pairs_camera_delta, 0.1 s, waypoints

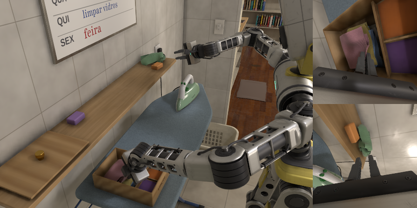R 112 -259 1360, -68 -1 73, -27 -93 -27, 20. L -101 267 971, -28 53 80, 50 79 -35, 3. Base. Camera 1653, -2 -87 -50

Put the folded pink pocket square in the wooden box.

R: position x=+0 y=+0 z=+0 rotation rx=-0.3 ry=-0.2 rz=+0.0 | L: position x=+2 y=+1 z=-1 rotation rx=+0.1 ry=+0.1 rz=+0.4 grip=+1
